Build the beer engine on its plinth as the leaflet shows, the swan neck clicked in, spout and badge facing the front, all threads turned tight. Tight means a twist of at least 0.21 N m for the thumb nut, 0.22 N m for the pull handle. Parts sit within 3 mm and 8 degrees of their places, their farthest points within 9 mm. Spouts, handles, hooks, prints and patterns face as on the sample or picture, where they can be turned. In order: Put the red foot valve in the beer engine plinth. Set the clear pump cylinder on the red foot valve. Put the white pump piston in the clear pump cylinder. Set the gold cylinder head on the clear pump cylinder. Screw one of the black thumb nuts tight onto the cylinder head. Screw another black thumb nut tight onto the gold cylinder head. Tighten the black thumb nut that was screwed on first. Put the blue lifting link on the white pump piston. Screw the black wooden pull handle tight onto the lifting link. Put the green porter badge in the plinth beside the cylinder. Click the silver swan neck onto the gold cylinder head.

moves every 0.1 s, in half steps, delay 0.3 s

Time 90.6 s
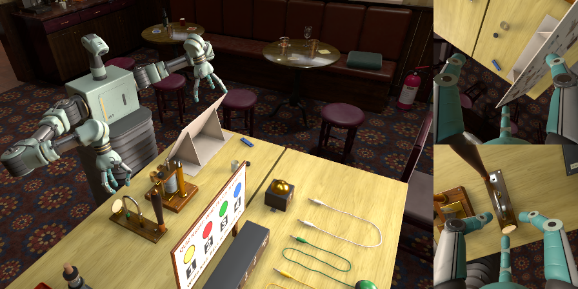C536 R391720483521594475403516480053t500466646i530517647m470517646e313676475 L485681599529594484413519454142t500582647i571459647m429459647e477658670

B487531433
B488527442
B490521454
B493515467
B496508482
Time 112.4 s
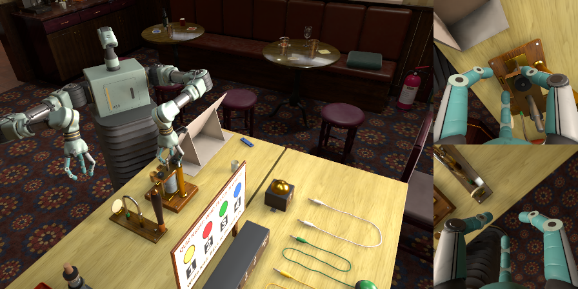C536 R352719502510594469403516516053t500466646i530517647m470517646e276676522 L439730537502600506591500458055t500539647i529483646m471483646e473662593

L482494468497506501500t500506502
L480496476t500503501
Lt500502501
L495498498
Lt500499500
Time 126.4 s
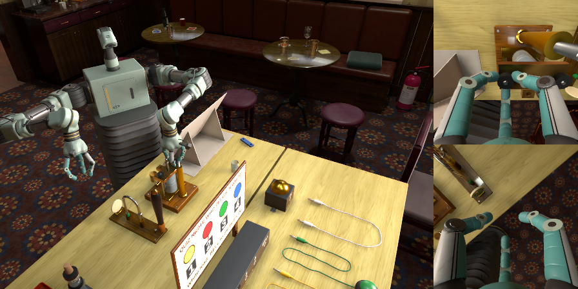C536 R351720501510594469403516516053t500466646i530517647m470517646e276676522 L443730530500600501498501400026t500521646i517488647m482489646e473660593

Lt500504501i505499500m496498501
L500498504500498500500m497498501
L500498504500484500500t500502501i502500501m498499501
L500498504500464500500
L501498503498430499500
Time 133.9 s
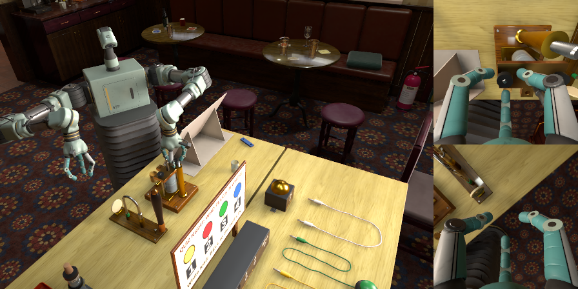C536 R351720501510594469403516516053t500466646i530517647m470517646e276676522 L442728530500600501499501400046t500531646i527484647m473484646e473659593

L468396450
L456420432
L451458423
L452502421
L459544431
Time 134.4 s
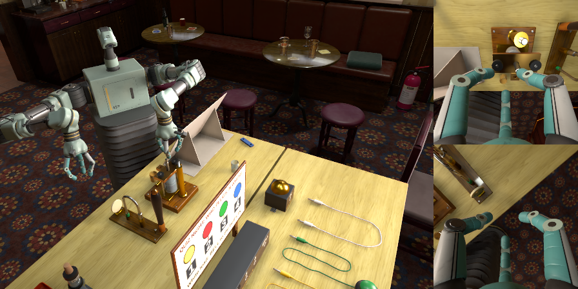C536 R351720501510594469403516516053t500466646i530517647m470517646e276676522 L439710524500600501499501400046t500531646i527484647m473484646e466650591

L469578448
L479588469
L489576486
L495552496
hold
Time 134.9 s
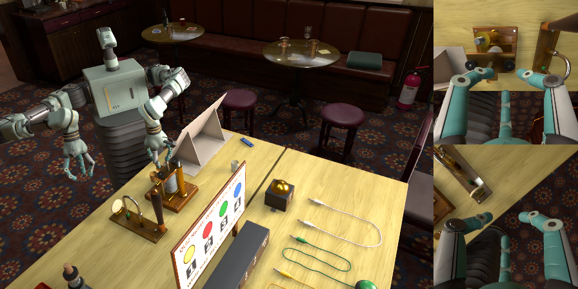C536 R351720501510594469403516516053t500466646i530517647m470517646e276676522 L431714510500600501498501400046t500531646i527484647m473484646e450653579

hold
L500502504
hold
hold
hold
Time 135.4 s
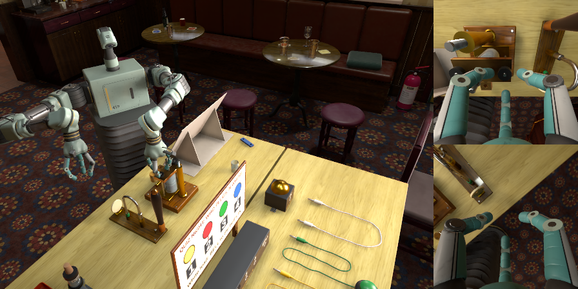C536 R351720501510594469403516516053t500466646i530517647m470517646e276676522 L430723509500600501499501400046t500531646i527484647m473484646e449660577

hold
L500508504t500497500i497502500m503501500
L502520505497500501500t500489500i490506500m510506500
L502530505t500488500i490506500m510506500
L504532506t500489500i490506500m510506500
L502524505t500494498i492505497m508504497
L502514505500504500500t500496498i493505496m506503497
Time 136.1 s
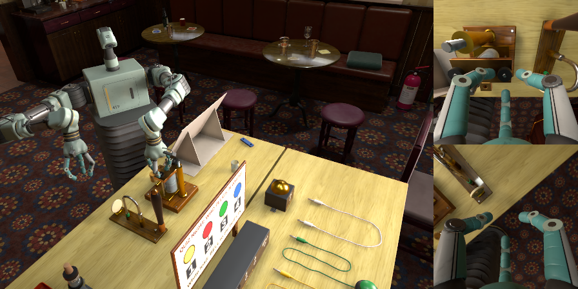C536 R351720501510594469403516516053t500466646i530517647m470517646e276676522 L430725509500600500499500400039t500527647i524486647m476486647e449660577

L500514504500524500500t500495497i492506495m506504496
L501512503500546500500i491506496m507504497
L501510503500564500500t500493497i491507496m508504496
L500510504502572501500t500493497i490509496m509504496
L500510504502576501500t500492497i490510495m511505495
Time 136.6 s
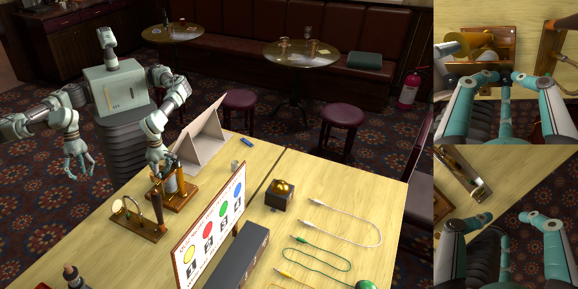C536 R351719502511594469403516516053t500466646i530517647m470517646e276676522 L430728509500600499496499400023t500519646i517489646m483491646e451662577

L500510504502578501500t500491497i489511495m512505495
L500510504500580500500t500490496i488512493m513506494
L500510504500580500500
L501510503500580500500t500489495i486513492m515507493
L501510503500574500500
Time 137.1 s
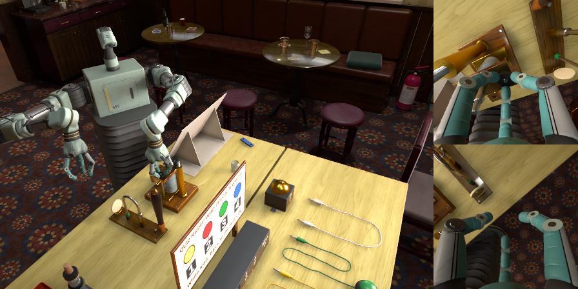C536 R351720501510594469403516516053t500466646i530517647m470517646e276676522 L430728509499600499452499412023t500519645i517489646m483491645e451662577

L501510503501556498500t500487494i485514491m517508491
Li484515490m518509491
Lt500486494i483516490m519509490
L501510503502506501500
hold
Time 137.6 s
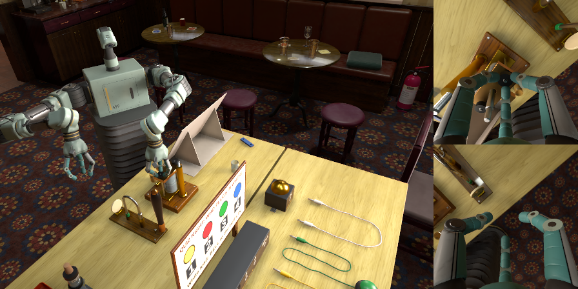C536 R351719501510594469403516516053t500466646i530517647m470517646e276676522 L430728509499600499416499445022t500518645i516489645m483491645e450662577

hold
Lt500490496i489513494m514505494
L501498503500500500500t500494498i495510497m508502497
Lt500496499i497509498m505500499
hold
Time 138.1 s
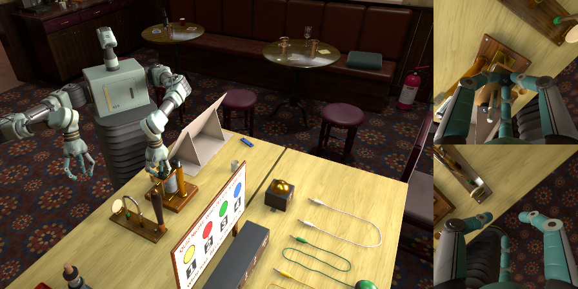C536 R351719501510594469403516516053t500466646i530517647m470517646e276676522 L430728509499600500413499451021t500518645i516489645m483491645e450661577

hold
L500498504
hold
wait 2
L500498504
hold
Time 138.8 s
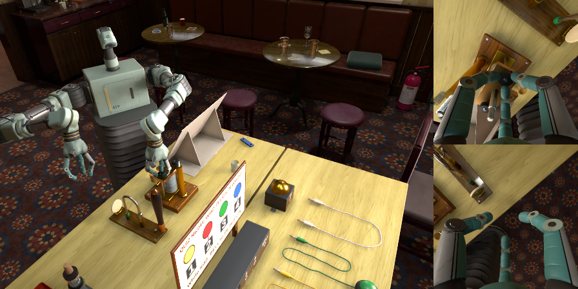C536 R351720501510594469403516516053t500466646i530517647m470517646e276676522 L430727509500600500413499451023t500519646i517490646m484490646e450661577

Li496507497m503502498
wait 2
L501502503t500497499i498504499m501501500
L499508502t500499500i500501500m500500501
L499514502t500501500i501499500m499499500
Lt500503500i503499500m498499500
Lt500504500i504499500m496498500
Lt500506500i505498500m494497500
L500498504500500500500t500505500i505498500m494497500
Lm496499501
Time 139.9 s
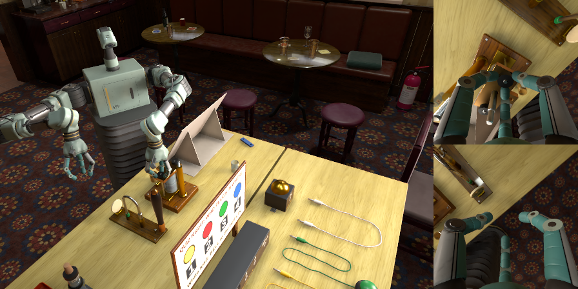C536 R351720501510594469403516516053t500466646i530517647m470517646e276676522 L430729509499600500413499451028t500522647i519488647m482488646e450662577

hold
Lt500501500
L501496503500492500500
L501498503500476500500
L500498504500450500500
L500498504500418500500
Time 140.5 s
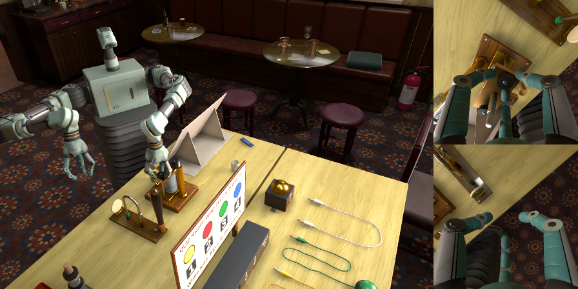C536 R351720501510594469403516516053t500466646i530517647m470517646e276676522 L430729509499600500413499451040t500528647i524486647m476486647e450662577

L500496504500390500500
L500496504500372500500
L500498504500376500500
L500498504500398500500
L500498504500428500500
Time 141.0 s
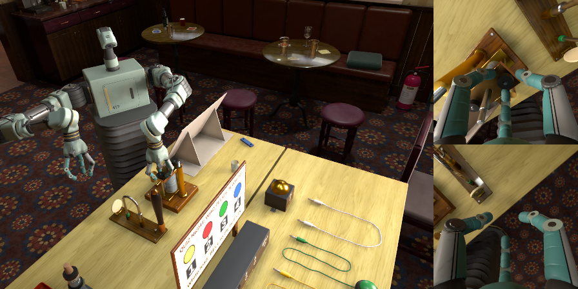C536 R351720501510594469403516516053t500466646i530517647m470517646e276676522 L430729509500600500436500423040t500528647i525486647m476486647e450662577

L500498504498458499500
hold
hold
L501496503500498500500
hold
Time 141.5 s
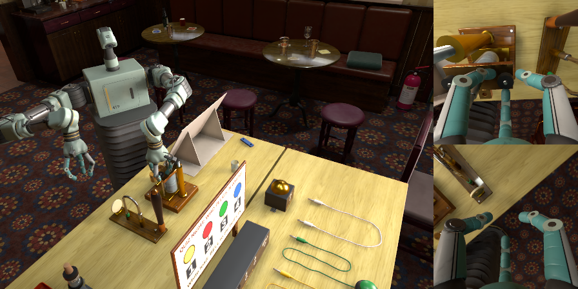C536 R351720501510594469403516516053t500466646i530517647m470517646e276676522 L430729509500600500496500400040t500528647i525486647m476486647e451663577

hold
L500498504
hold
Lt500497500i497502500m503502500
Lt500488500i490506500m510506500
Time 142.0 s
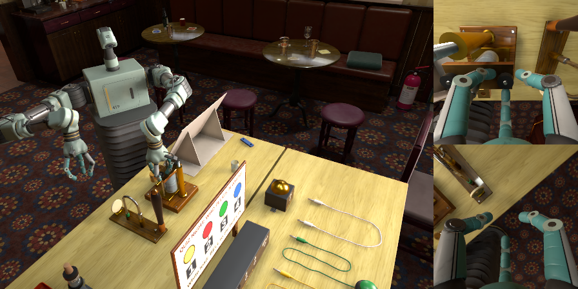C536 R351720501510594469403516516053t500466646i530517647m470517646e276676522 L430729509500600500499500400040t500528647i525486647m476486647e451663577

Li490506500
L500498504500502500500t500494498i492504497m508505497
L500498504500504500500t500488493i484509490m517510489
L500498504500522500500t500479488i474515482m527516481
L501496503500542500500t500477487i472516481m529516480
L501494503500562500500i473516481m528514481
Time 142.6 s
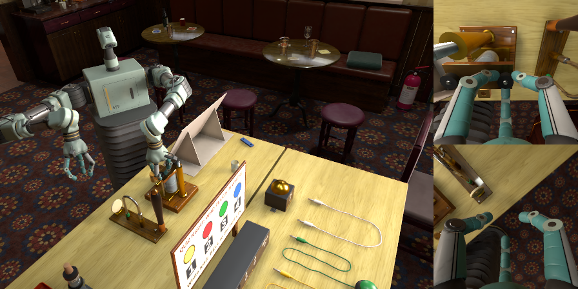C536 R351720501510594469403516516053t500466646i530517647m470517646e276676522 L430729509500600500499500400025t500520647i518490647m482490647e451663577

L500494504500572500500m529513481
L500494504499576502500i475518482
L500494504499578502500t500479489m530512481
L500494504499578502500
L500494504498578499500
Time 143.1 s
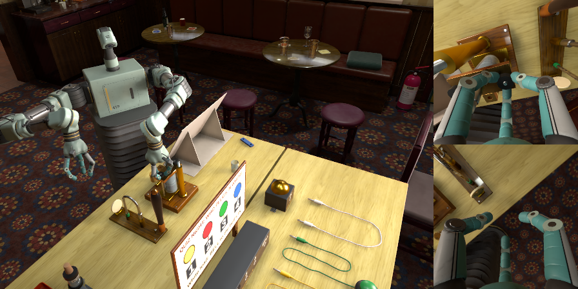C536 R351720501510594469403516516053t500466646i530517647m470517646e276676522 L430730509500600500467500406022t500518645i516489645m482493646e450663577

L500494504498578499500
L500494504498574499500i476520482m531511481
L500494504500556500500
L500494504500534500500
Li477521481m532510480
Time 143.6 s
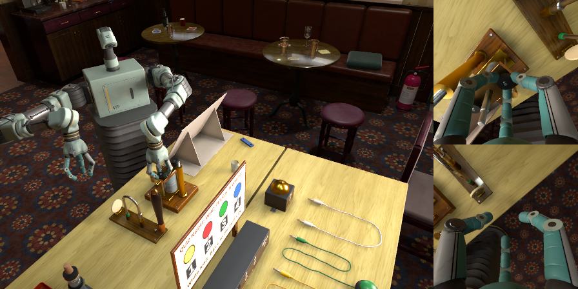C536 R351720501510594469403516516053t500466646i530517647m470517646e276676522 L430730509500600500428500431022t500518645i515488645m482493646e451662577

hold
hold
Li477522481m533509480
hold
hold
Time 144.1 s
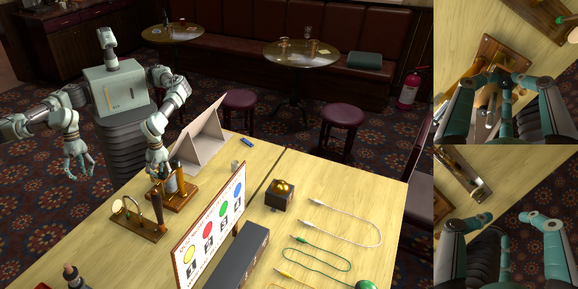C536 R351720501510594469403516516053t500466646i530517647m470517646e276676522 L430730509500600500413500450022t500518645i515488645m482493646e450662577

Li478523482m533509480
L500492504
hold
hold
Lt500488494i486512491m518507490
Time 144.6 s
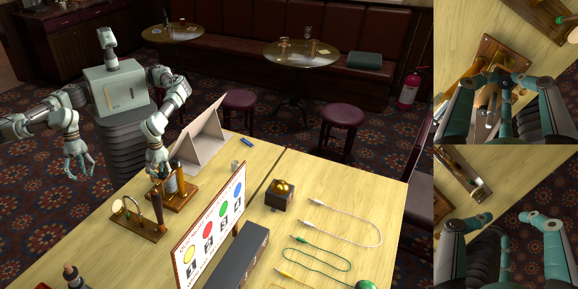C536 R351720501510594469403516516053t500466646i530517647m470517646e276676522 L430730509500600500413500450022t500518645i516489645m483492646e450662577

Lt500499499i498501499m502501499
Lt500501500i501499500m499499500
Lt500502500i502499500m499498500
Lt500503500i503499500m498498500
Lt500506500i505499500m496497500
Li505499500m496497500
Lt500504501m497497500
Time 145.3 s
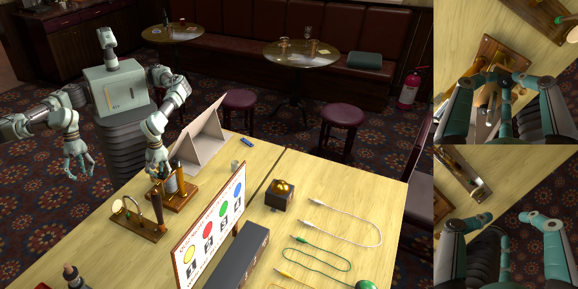C536 R351720501510594469403516516053t500466646i530517647m470517646e276676522 L430729509500600500413500451028t500521646i518487646m480490646e450662577

L500498504i503500500
hold
L500498504500492500500t500501500
L500498504500478500500
L500498504500450500500
L500498504500416500500
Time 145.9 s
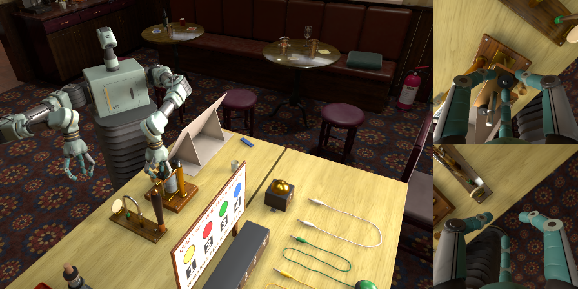C536 R351720501510594469403516516053t500466646i530517647m470517646e276676522 L430729509500600500413500451039t500527647i524486646m476487646e450662577

L500496504500388500500
L500496504500372500500
L500496504500378500500
L500498504500398500500
L501498503498428499500
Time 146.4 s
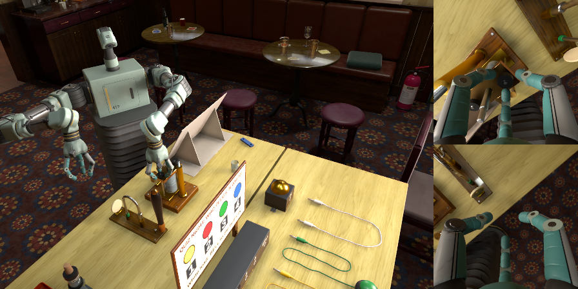C536 R351720501510594469403516516053t500466646i530517647m470517646e276676522 L430729509500600500437500423040t500528646i524486646m476486646e450662577

L501498503498458499500
hold
hold
hold
hold
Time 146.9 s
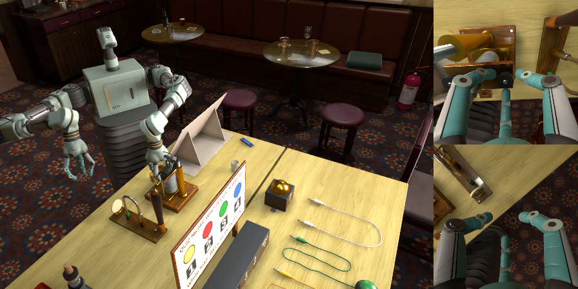C536 R351720501510594469403516516053t500466646i530517647m470517646e276676522 L430729509500600500496500400040t500528646i524486646m476486646e451662577

hold
hold
L500498504
L500500504
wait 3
Lt500497500i498501500m503501500
Lt500489500i491505500m510505500
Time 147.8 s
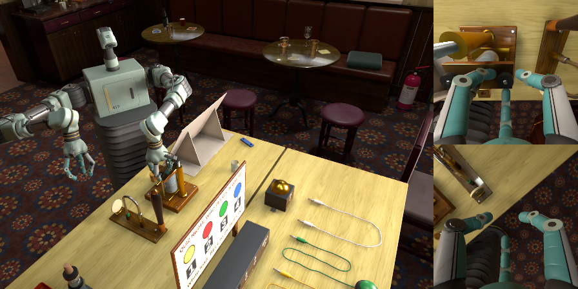C536 R351720501510594469403516516053t500466646i530517647m470517646e276676522 L430729509500600499499499400040t500528646i524486646m476486646e451662577

L502498505500502500500t500489500i491505500
L502498505500506500500t500498499i497502499m503502499
L502498505500524500500t500491495i489506494m511507493
L500498504500544500500t500482490i479513486m522513485
L500496504500562500500t500477487i473516482m528515481
L500494504500572500500t500478488i475516483m528513482
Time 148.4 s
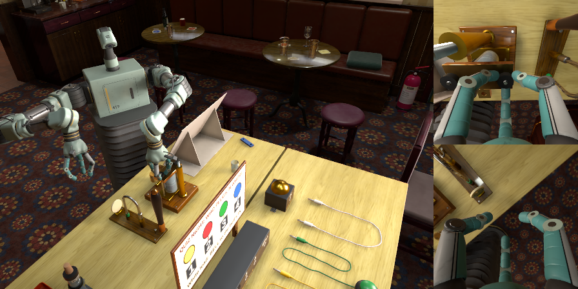C536 R351720501510594469403516516053t500466646i530517647m470517646e276676522 L430729509500600499497499400026t500521647i518489646m482490647e451662577

L500494504500576500500i477518483m529511482
L498494504500578500500i479519484m530508482
L499494506500578500500i481522484m532506482
L499494506500578500500
L499494506499578502500i483524484m533504482
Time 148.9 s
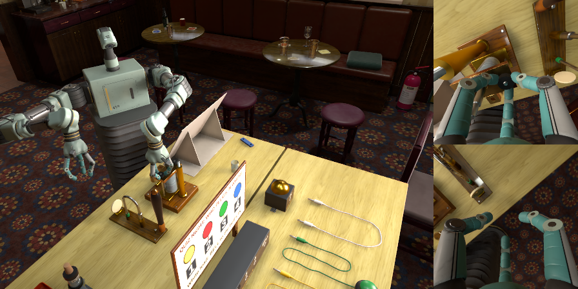C536 R351720501510594469403516516053t500466646i530517647m470517646e276676522 L430730509500600500457500410022t500519645i512486644m480496645e451662577

L500494504500574500500
L500494504500556500500i484527484m533503482
L500494504500534500500
Lt499479489i485529483m533503482
hold
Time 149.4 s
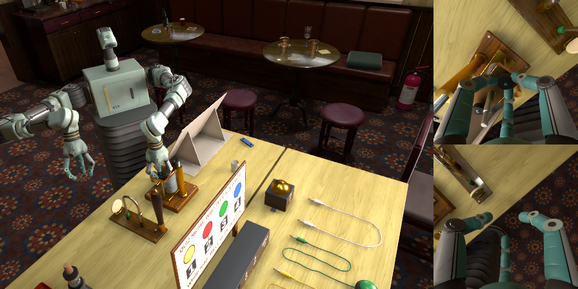C536 R351720501510594469403516516053t500466646i530517647m470517646e276676522 L430730509500600500418500442022t500519645i512485644m481496645e451662577

Lt499479489i486530483
hold
Lt499479488i486531482m531505482
hold
Lt499478488i487532482
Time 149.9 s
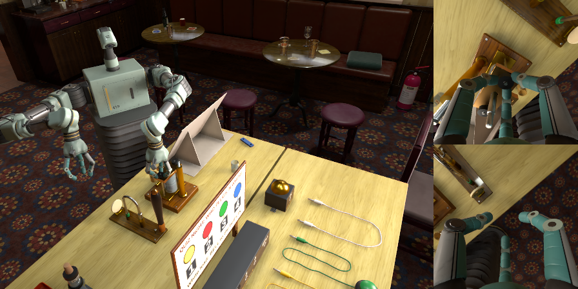C536 R351720501510594469403516516053t500466646i530517647m470517646e276676522 L430730509499600500414499450022t500519645i512485644m483492645e450662577

L498492504
Lt499478488i487532482m530506483
Lt499478488i487532482m529506483
Lt499478488
Lt499478488m528506484
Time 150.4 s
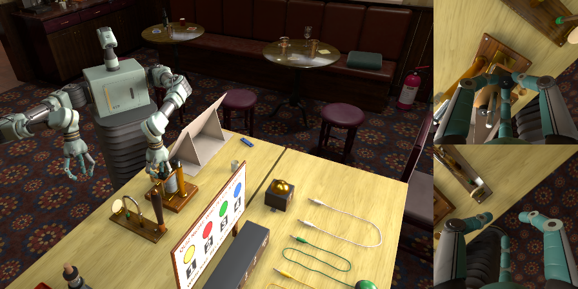C536 R351720501510594469403516516053t500466646i530517647m470517646e276676522 L430730509499600500414499450021t500520645i513487644m484491645e450662577

Lt499478488
Lt499478488
Lt499488495i490516492m514505493
Lt500500501i499500500m500501500
Lt500501500i501500500m499499500
Lt500502500i503500500m499498500
Lt500504499i504500499m498498499
Lt500508500i509499500m493496500
L500498504t500512500i515496500m488494500
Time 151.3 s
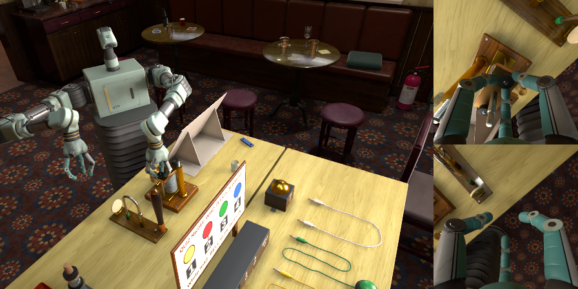C536 R351720501510594469403516516053t500466646i530517647m470517646e276676522 L430729509499600500413499450025t500521647i513484645m482490646e450661577

Li514497501m490495501
Li508499501m493497501
hold
Lt500501501
hold
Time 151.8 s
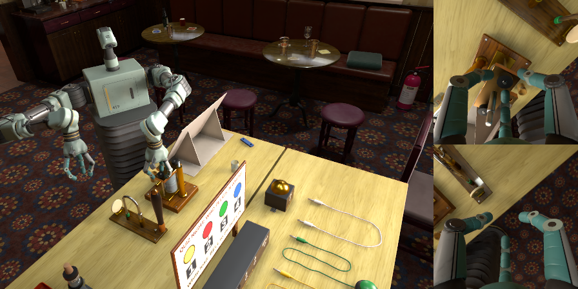C536 R351720501510594469403516516053t500466646i530517647m470517646e276676522 L430729509499600500413500451050t500533646i528481646m473483646e450661577

L500490504
L500476504
L503446508
L508410512498500499500
L521380527495500498500
L538362546491498496500
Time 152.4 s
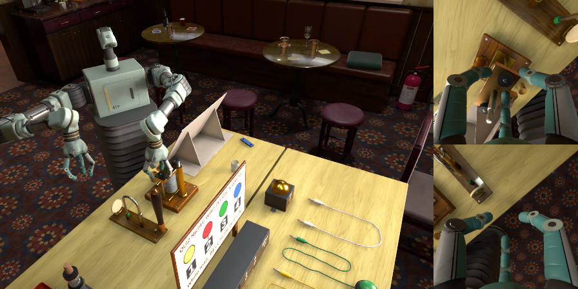C536 R351720501510594469403516516053t500466646i530517647m470517646e276676522 L430727509500600500413500451055t500535647i531482646m470482646e450661577

L560368571485498493500
L581390596480498491500
L597420615477498487500
L608450626475496487500e627466646
L611476632474496486500
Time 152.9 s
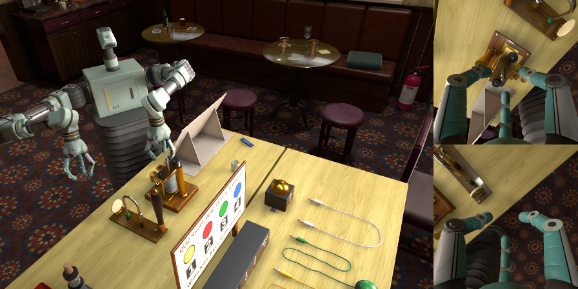C536 R351720501511594469403516516053t500466646i530517647m470517646e276676522 L436705516502600495413499450055t500535647i531482646m470482646e455647585

L613498633475496487500
L613516633480496486500
L613530633485496489500
L612542630492496490500
L609550627498496490500
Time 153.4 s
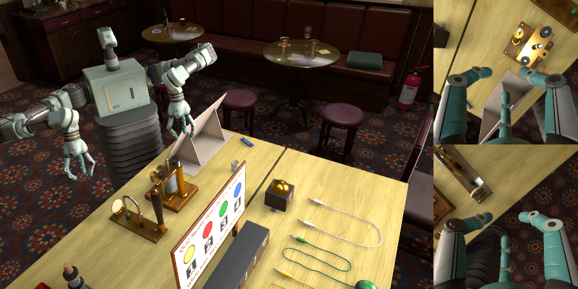C536 R351720501510594469403516516053t500466646i530517647m470517646e276676522 L456697536511597479414498449055t500535647i531482646m470482646e479639613

L608558624502496490500
L606564620506496492500
L605570618509496495500
L604576615510496498500
L602584614513496501500
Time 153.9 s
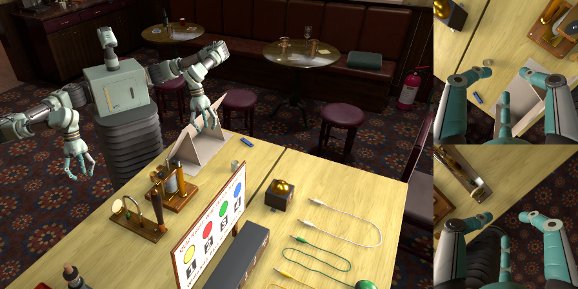C536 R351720501510594469403516516053t500466646i530517647m470517646e276676522 L478705561518595473416501446055t500535647i531482646m470482646e494646642

L599590611513496506500
L596596607515496511500
L595600605516496514500
L592604601517496516500
L591604600517498516500e498564552
